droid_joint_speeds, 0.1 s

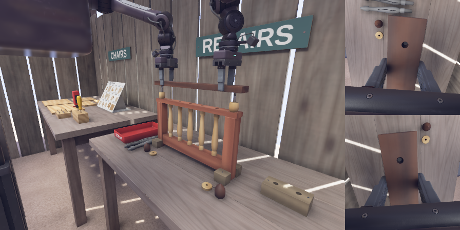R joints 114 37 -124 89 -70 19 54, 540 -231 353, 0 1 -100, -100 7 0, 48. L joints 110 17 -122 78 -68 24 57, 565 108 353, 0 0 -100, 100 -7 0, 48. Torso joints 829. Base. Camera -39 -539 406, 68 69 -25, 71 -71 0

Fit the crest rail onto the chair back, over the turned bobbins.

[-0.04, 0.01, 0.00, 0.01, 0.03, -0.04, 0.01, 0.66, -0.05, 0.00, 0.00, 0.00, 0.03, -0.04, 0.01, 0.66, 0.000, 0.000, 0.000, 0.00]
